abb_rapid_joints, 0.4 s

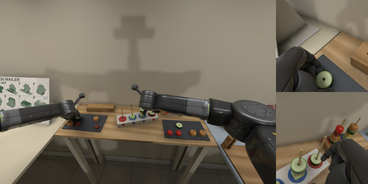R joints 92 10 -95 88 -131 87 -55, 559 30 115, 22 27 -94, 79 -62 0, 35, tips 15 12 125, 15 80 126, 6 44 71, -10 41 62, -22 41 56. L joints 99 68 -120 93 46 -61 124, 526 498 23, 32 -11 -94, -32 -95 0, 22, tips 16 -20 125, 15 -71 125, 6 -43 74, -10 -40 66, -22 -39 60. Torso joints 333. Base. Camera 88 18 546, 83 13 -54, 16 -99 0
T_ROB_R: MoveAbsJ [91.7,10.3,-94.8,87.9,-130.8,87.2,-54.8], vmax, fine, tool0;
T_ROB_R: g_MoveTo 34.9;
T_ROB_R: Set_thumb [15.3,12.5,124.6];
T_ROB_R: Set_index [15.0,80.4,125.8];
T_ROB_R: Set_middle [6.5,44.3,70.9];
T_ROB_R: Set_ring [-9.5,41.0,62.3];
T_ROB_R: Set_little [-21.7,40.8,55.8];
T_ROB_L: MoveAbsJ [98.5,67.8,-120.3,93.4,45.7,-60.7,123.7], vmax, fine, tool0;
T_ROB_L: g_MoveTo 22.1;
T_ROB_L: Set_thumb [15.5,-19.9,124.5];
T_ROB_L: Set_index [15.2,-70.5,125.2];
T_ROB_L: Set_middle [6.1,-43.4,74.1];
T_ROB_L: Set_ring [-10.1,-40.2,66.0];
T_ROB_L: Set_little [-21.6,-39.4,59.9];
Set_torso [333.3];
Set_base [0.0,0.0,0.0];

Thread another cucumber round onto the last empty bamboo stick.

T_ROB_R: MoveAbsJ [91.3,33.7,-96.8,104.9,-131.8,69.8,-72.6], vmax, fine, tool0;
T_ROB_R: g_MoveTo 34.8;
T_ROB_R: Set_thumb [15.4,12.7,124.6];
T_ROB_R: Set_middle [6.5,43.2,73.7];
T_ROB_R: Set_ring [-9.5,40.5,65.5];
T_ROB_R: Set_little [-21.3,39.8,58.3];
T_ROB_L: MoveAbsJ [102.7,67.9,-117.6,99.2,47.9,-68.8,123.1], vmax, fine, tool0;
T_ROB_L: g_MoveTo 5.4;
T_ROB_L: Set_thumb [15.9,-27.1,123.6];
T_ROB_L: Set_index [15.7,-64.9,124.4];
T_ROB_L: Set_middle [6.1,-43.4,71.1];
T_ROB_L: Set_ring [-10.1,-40.2,63.0];
T_ROB_L: Set_little [-20.6,-39.4,56.9];
Set_base [0.0,-0.1,0.0];
